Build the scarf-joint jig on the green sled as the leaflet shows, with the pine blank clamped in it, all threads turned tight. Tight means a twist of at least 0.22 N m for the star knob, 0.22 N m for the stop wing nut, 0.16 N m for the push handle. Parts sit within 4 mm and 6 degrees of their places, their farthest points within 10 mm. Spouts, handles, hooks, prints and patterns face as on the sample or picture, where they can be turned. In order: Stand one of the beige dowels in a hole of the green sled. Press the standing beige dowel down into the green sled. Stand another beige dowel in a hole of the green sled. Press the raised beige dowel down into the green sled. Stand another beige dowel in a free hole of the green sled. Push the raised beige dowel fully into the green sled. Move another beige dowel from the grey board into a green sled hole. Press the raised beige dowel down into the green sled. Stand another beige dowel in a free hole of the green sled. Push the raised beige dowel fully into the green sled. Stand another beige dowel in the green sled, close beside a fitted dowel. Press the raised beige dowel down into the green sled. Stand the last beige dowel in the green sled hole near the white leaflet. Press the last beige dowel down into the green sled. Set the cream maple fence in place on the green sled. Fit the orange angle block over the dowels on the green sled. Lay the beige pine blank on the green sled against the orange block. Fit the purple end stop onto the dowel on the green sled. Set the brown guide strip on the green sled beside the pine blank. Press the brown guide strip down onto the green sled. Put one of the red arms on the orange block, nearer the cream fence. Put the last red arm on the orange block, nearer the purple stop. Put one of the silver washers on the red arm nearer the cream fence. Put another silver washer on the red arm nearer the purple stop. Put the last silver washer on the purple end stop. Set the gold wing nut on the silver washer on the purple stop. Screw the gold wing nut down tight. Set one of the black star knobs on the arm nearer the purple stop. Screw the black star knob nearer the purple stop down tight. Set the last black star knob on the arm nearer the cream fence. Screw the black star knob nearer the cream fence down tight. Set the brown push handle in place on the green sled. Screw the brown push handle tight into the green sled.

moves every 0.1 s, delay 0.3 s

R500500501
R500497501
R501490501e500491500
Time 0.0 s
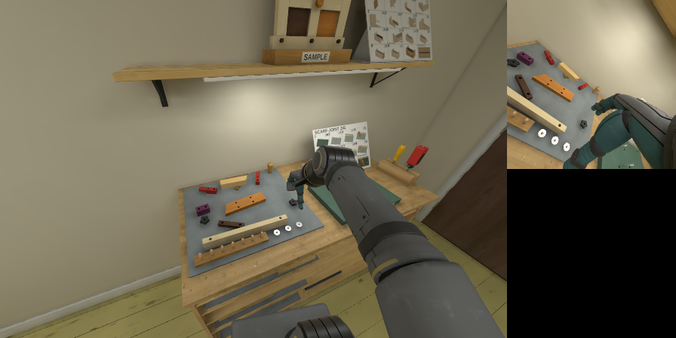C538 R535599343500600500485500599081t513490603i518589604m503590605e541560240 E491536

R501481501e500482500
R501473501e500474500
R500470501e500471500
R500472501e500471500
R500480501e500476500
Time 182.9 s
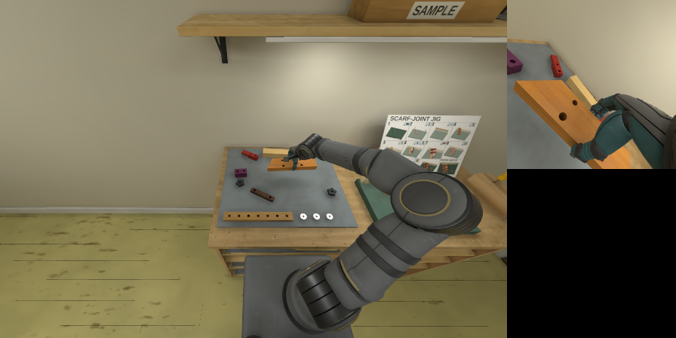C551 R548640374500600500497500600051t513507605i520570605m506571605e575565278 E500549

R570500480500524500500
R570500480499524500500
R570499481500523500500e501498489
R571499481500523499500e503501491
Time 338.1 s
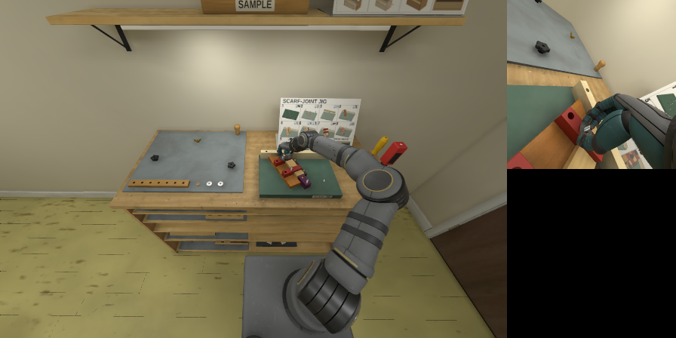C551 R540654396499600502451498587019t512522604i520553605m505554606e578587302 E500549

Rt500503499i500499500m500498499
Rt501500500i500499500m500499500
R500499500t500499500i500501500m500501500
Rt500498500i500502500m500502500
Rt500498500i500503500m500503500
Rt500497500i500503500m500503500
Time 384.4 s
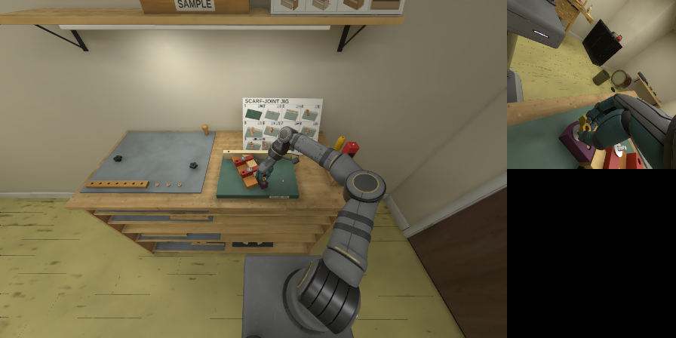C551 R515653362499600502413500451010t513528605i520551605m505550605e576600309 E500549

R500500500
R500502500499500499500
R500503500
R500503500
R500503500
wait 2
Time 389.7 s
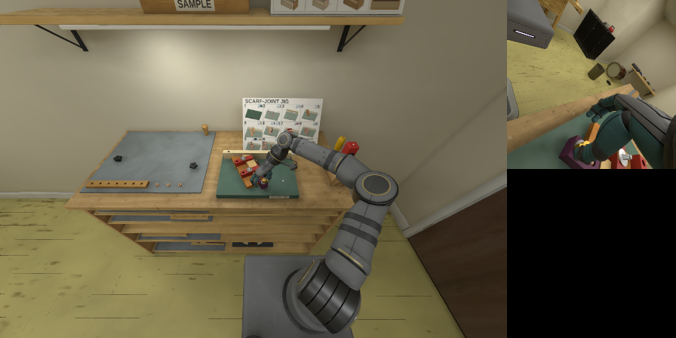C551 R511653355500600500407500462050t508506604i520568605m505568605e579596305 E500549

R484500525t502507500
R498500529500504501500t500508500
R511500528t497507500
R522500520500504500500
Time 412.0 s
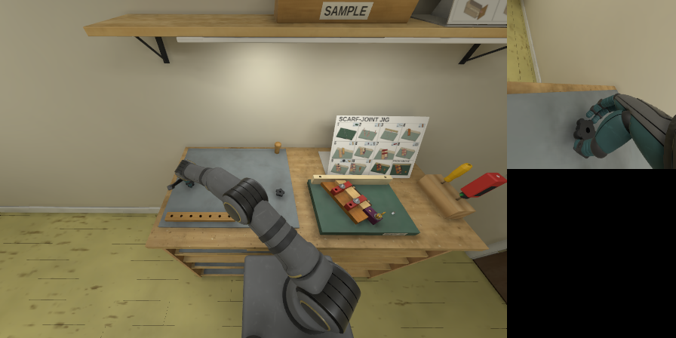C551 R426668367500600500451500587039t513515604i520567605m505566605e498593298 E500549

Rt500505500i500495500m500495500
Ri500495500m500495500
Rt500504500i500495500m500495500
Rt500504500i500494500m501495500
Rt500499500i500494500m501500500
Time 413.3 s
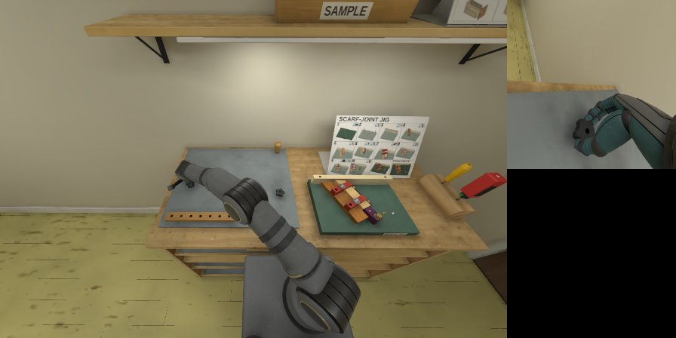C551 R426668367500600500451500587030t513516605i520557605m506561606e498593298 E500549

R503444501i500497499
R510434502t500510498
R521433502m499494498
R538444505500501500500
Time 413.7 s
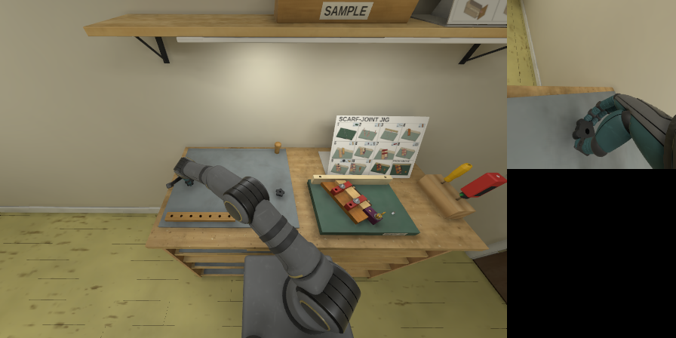C551 R427663367500600500451500587030t513516605i520556605m506560606e499591298 E500549

R553458507
R565475509499502500500m500493498
R571488510499503499500t501511498i499497499
R574496510499503499500
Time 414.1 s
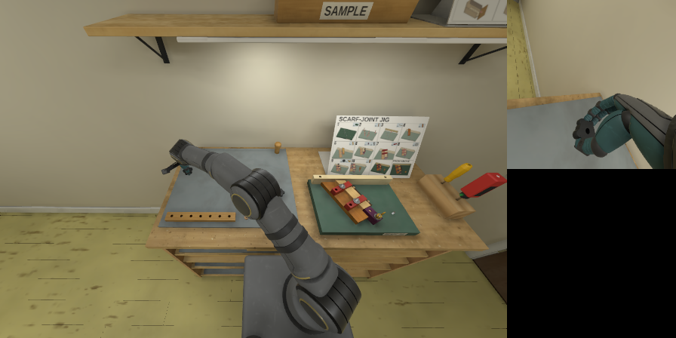C551 R431643368500600501451499587029t513517604i520556605m505561606e505580296 E500549

R574499510500503499500
R575499510500503500500t500511498m500492498
R575500510500504500500
R575500509499504500500
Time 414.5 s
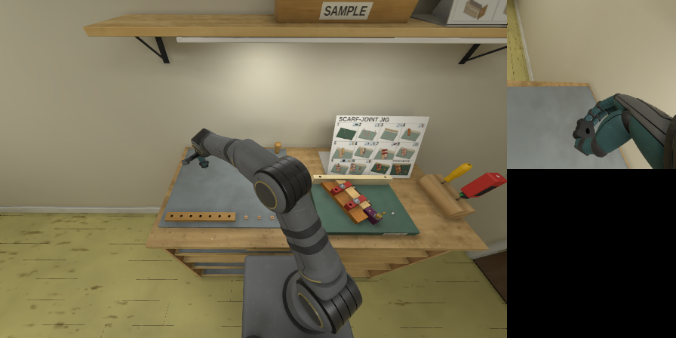C551 R452637371500600500453500588029t513517604i520555605m505561606e518569293 E500549

R575500508499504500500
R575499505499503500500
R575499503500503500500
R576500499500503500500
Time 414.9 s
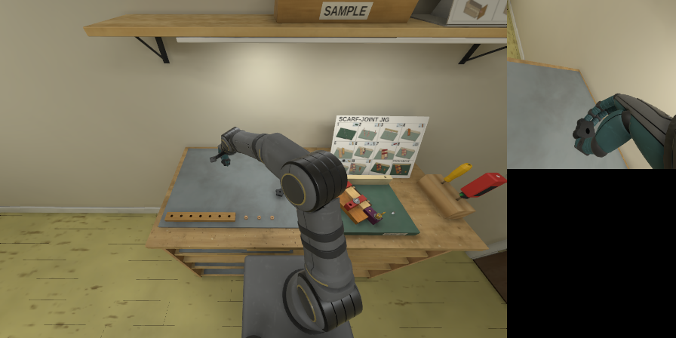C551 R475637374500600500456500590028t513517604i520555605m505560606e529562290 E500549

R575500497500504500500
R575500493500504499500
R574500491500504499500
R574500488499503499500
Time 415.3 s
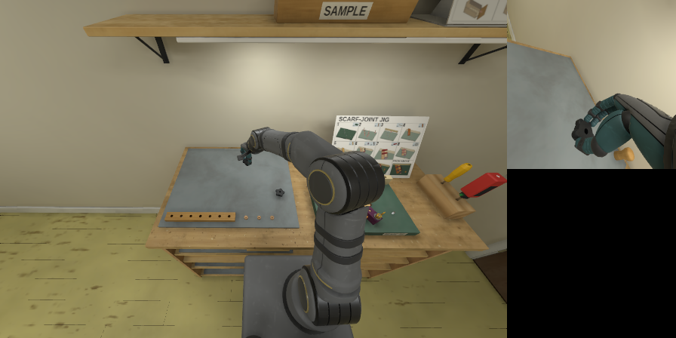C551 R499637375499600500459500591028t513517604i520555605m504560606e539559286 E500549

R574500485499503500500
R573500482499503500500
R572500478500503500500
R571500476500504500500
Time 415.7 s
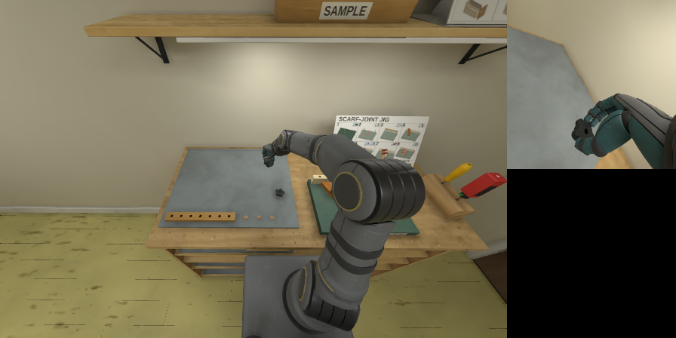C551 R522637373500600500463500593028t513517604i520555605m504560606e547556280 E500549

R570500473
R569499471500504500500
R567500468
R566499467500503500500t499511498i500498500m501493497
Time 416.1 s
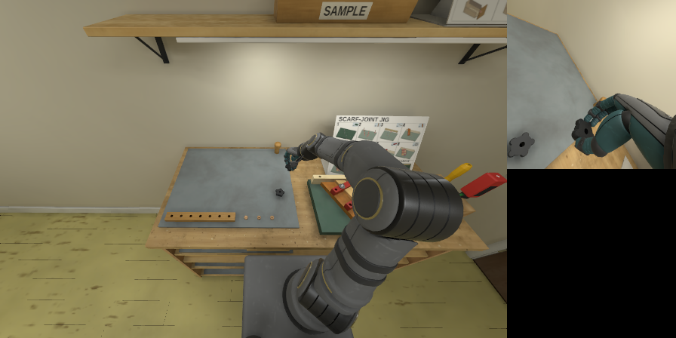C551 R545637366500600500467500594028t513517604i520555605m504560606e551554273 E500549

R566500465499503500500
R566500465499504499500
R566500465
R566501465500503500500
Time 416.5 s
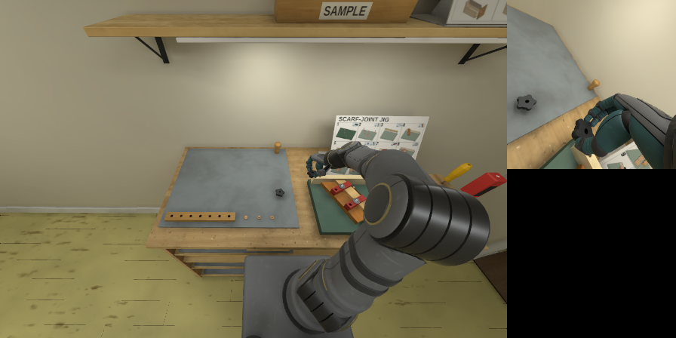C551 R566637357499600500470500595028t512518604i520555605m505560606e552553268 E500549

R565502466500502500500e522504495
R562506467
R555510471
R539515479
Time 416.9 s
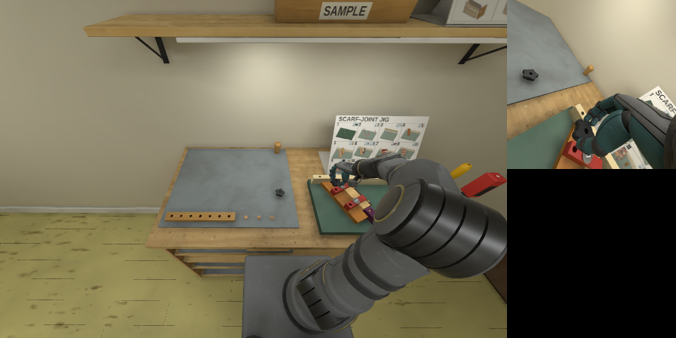C551 R587637346500600500473500596027t511518604i520556605m505560605e555553266 E500549

R523517488
R510514495
Rt502510498i499497499
hold
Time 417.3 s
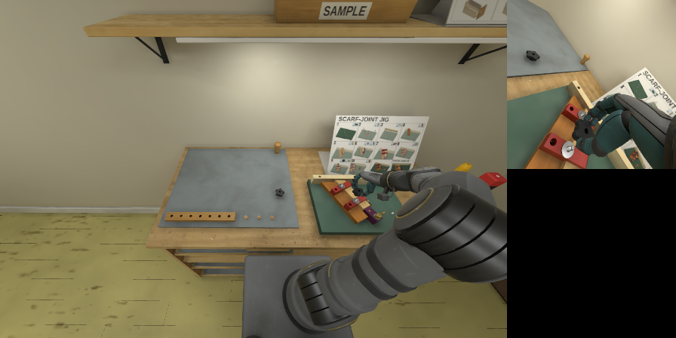C551 R604639336499600500475500597027t511518604i520556605m505560605e563556265 E500549

hold
hold
hold
hold
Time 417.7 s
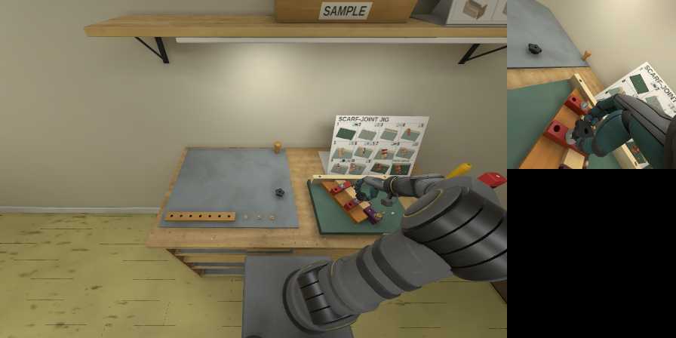C551 R607643334500600500475500597027t512518604i520556605m505560605e566557266 E500549

hold
R499500501
hold
hold
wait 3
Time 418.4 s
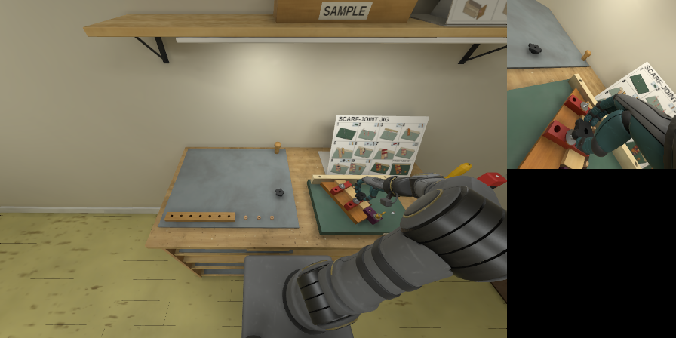C551 R607643334500600500475500597027t512518604i520556605m505560605e566557266 E500549

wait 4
R500496501506500496500
R499493501512500492500
R499494500512501492500
hold
hold
R501500501
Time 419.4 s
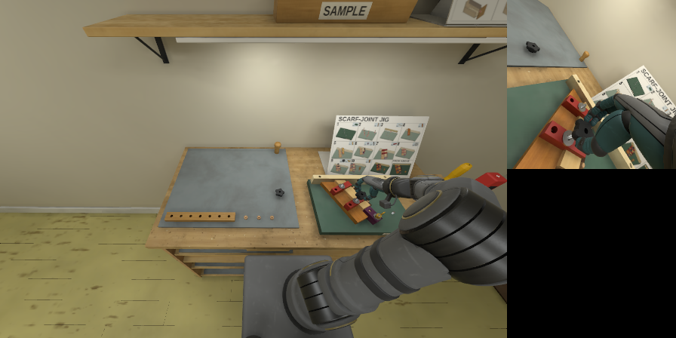C551 R607642335504600507474494597027t512518604i520556605m505560605e564556265 E500549

hold
hold
hold
hold
hold
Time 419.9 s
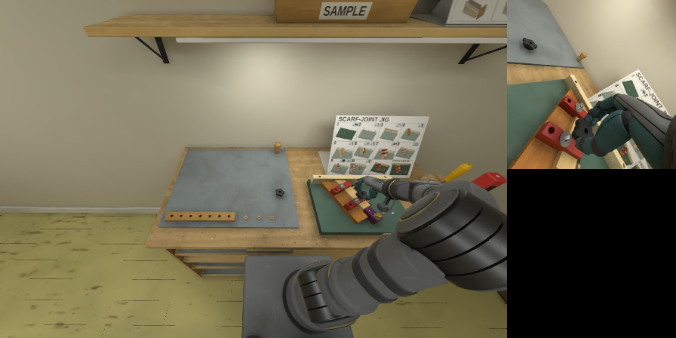C551 R607641335507599511475491596027t512518604i520556605m505560605e562555263 E500549

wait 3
R500503500
R500507500
R500508500499500500500
R500507501
R500505501
R500505501
R500504501
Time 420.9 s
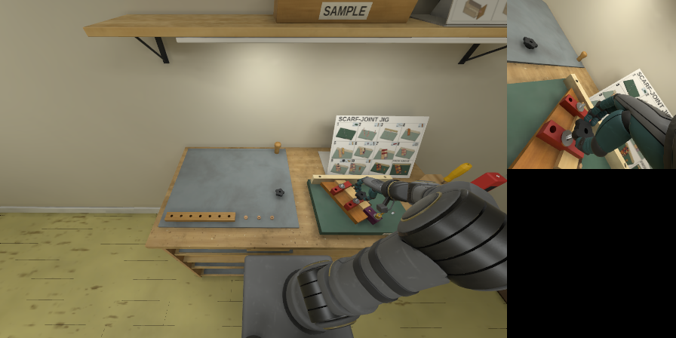C551 R607643335507599511475491596027t512518604i520556605m505560605e563555264 E500549

R500504500
R500503500
hold
hold
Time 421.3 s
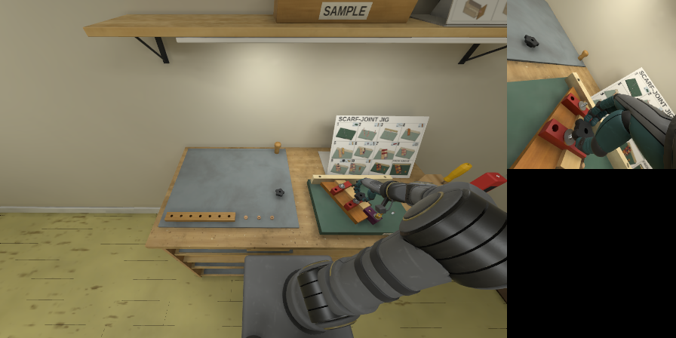C551 R607645335507599510475492596027t512518604i520556605m505560605e564556264 E500549

hold
R500502501501500500500
R500504500
R500505500
R500505500
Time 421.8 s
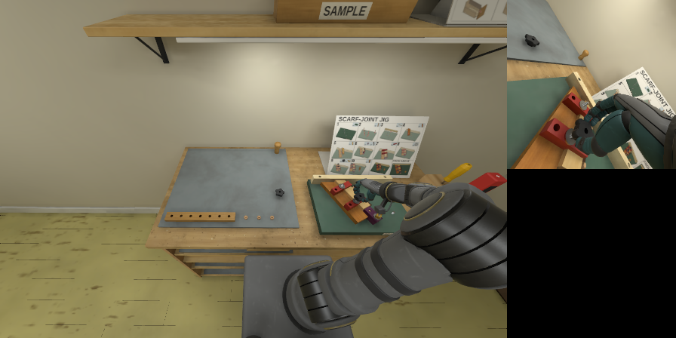C551 R607645335507599510475492596027t512518604i520556605m505560605e564556264 E500549

R500504501
R500503501
hold
hold
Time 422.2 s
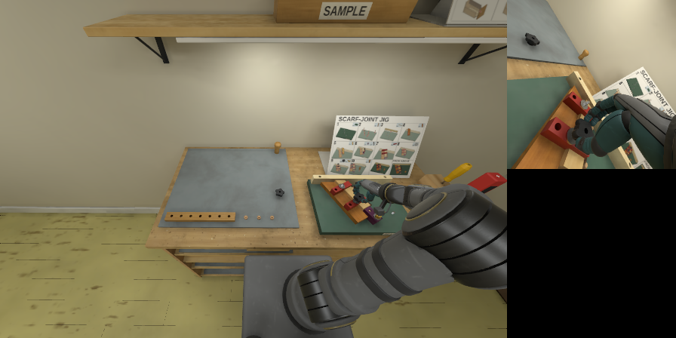C551 R607647335507599511475491596027t513518604i520556605m505560605e565556264 E500549

Rt501508499i499498500m500494498
Rt500503500i500499500m500498500
Rt500499500i500501500m500501500
Rt500499500i500501500
Rt500498500i500502500m500502500
Rt500497500i500503500m500502500
Rt500494500i500509500m500506500
Rt500489500i500517500m500512500
Rt500486500i500520500m500516500
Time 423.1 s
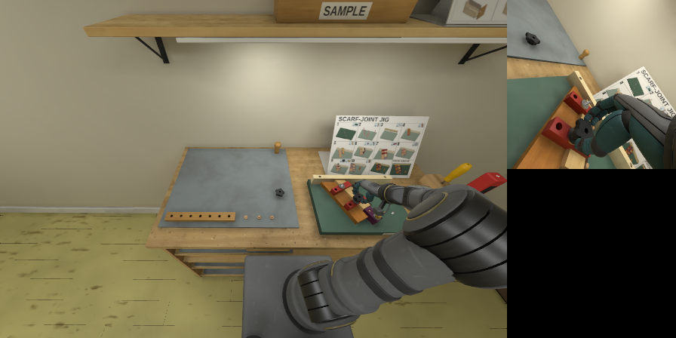C551 R607647335507599511475491596031t512516604i520557605m505562605e565556264 E500549

Ri500513500m500511500
Rt500494500m500505500
hold
R500500501501500501500
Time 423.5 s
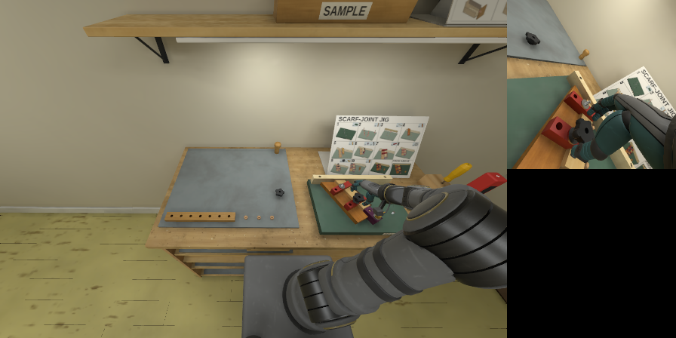C551 R607648335507599511475491596058t512505605i520575605m505575606e565556264 E500549

R500498504504499507500
R499496507506499512500
R499496508506499512500
R499497507504499508500
hold
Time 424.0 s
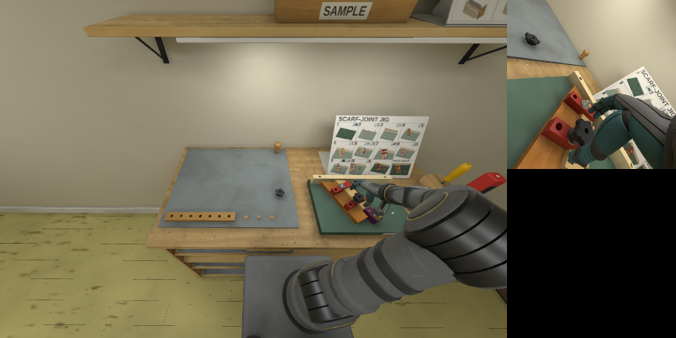C551 R607647335506599512475489596065t512501605i520578605m505578606e566557264 E500549

hold
hold
hold
R490500504
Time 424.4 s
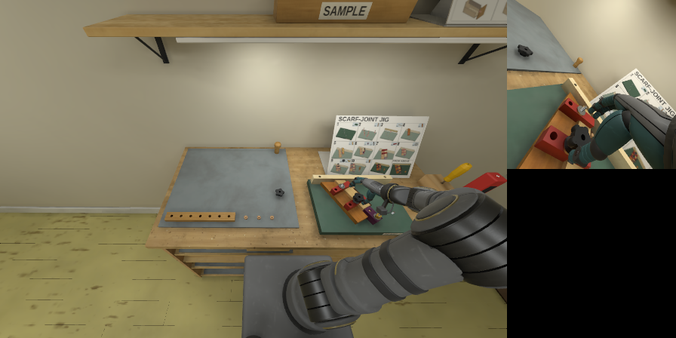C551 R606646337495598518475482595065t512501605i520578605m505578606e570558264 E500549

R481500508
R477500516
R481500524
R493501529t502503500
R505501530500499500500
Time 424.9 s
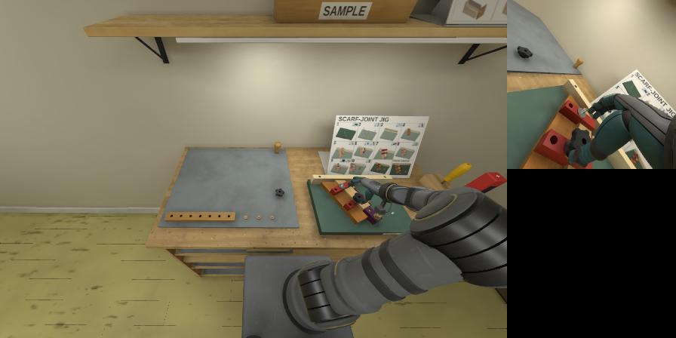C551 R604646338495598518475482595066t511500604i520578605m505578606e569558265 E500549

R518501523t500506501
R527500513
R530500498t496504500
R527500485t495501500
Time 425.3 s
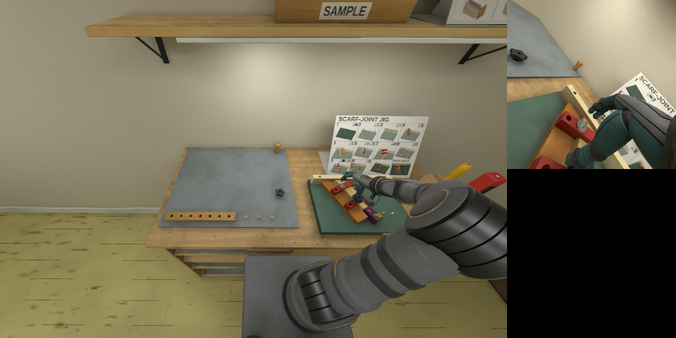C551 R600646346495598518475482595067t515498604i520578605m505578606e570559267 E500549

R517501475500499500500t495498499
R505501471t496495499
R492501472t498492499
R480500479500499500500t500491500
